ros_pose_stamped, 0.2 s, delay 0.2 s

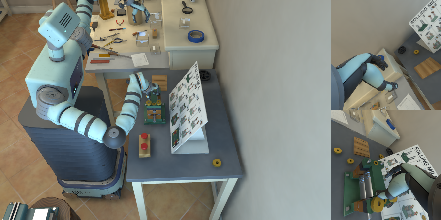R 485 7 168, 0 -1 -100, 69 72 0, 27, tips 14 15 104, 13 73 105, 6 37 62. L 397 393 382, 0 0 -100, -98 -18 0, 48, tips 13 -9 104, 17 -69 106, 4 -70 105. Base. Camera 585 -910 1113, -3 66 -75, 100 4 0
right_pose: {position: {x: 0.4855, y: 0.0066, z: 0.1684}, orientation: {x: 0.373, y: 0.928, z: -0.002, w: 0.001}}
right_gripper: {position: 0.0271}
right_thumb: {thumb_x: 0.0139, thumb_y: 0.0149, thumb_z: 0.1043}
right_index: {index_x: 0.0127, index_y: 0.0725, index_z: 0.1052}
right_middle: {middle_x: 0.0056, middle_y: 0.0367, middle_z: 0.0618}
left_pose: {position: {x: 0.3974, y: 0.3932, z: 0.3823}, orientation: {x: -0.767, y: 0.641, z: 0.002, w: 0.001}}
left_gripper: {position: 0.0484}
left_thumb: {thumb_x: 0.0127, thumb_y: -0.0086, thumb_z: 0.1044}
left_index: {index_x: 0.0173, index_y: -0.0694, index_z: 0.1056}
left_middle: {middle_x: 0.0037, middle_y: -0.0698, middle_z: 0.1052}
base: {forward: 0.0000, left: 0.0000, turn_left: 0.000}

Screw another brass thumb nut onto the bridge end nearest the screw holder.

right_pose: {position: {x: 0.4961, y: 0.0053, z: 0.1678}, orientation: {x: 0.372, y: 0.928, z: -0.002, w: 0.001}}
right_gripper: {position: 0.0347}
right_thumb: {thumb_x: 0.0098, thumb_y: 0.0069, thumb_z: 0.1044}
right_index: {index_x: 0.0126, index_y: 0.0721, index_z: 0.1051}
right_middle: {middle_x: 0.0056, middle_y: 0.0368, middle_z: 0.0617}
left_pose: {position: {x: 0.3970, y: 0.3930, z: 0.3825}, orientation: {x: -0.768, y: 0.641, z: 0.002, w: 0.001}}
left_gripper: {position: 0.0485}
left_thumb: {thumb_x: 0.0128, thumb_y: -0.0087, thumb_z: 0.1044}
left_middle: {middle_x: 0.0037, middle_y: -0.0699, middle_z: 0.1052}
base: {forward: -0.0002, left: -0.0001, turn_left: 0.000}
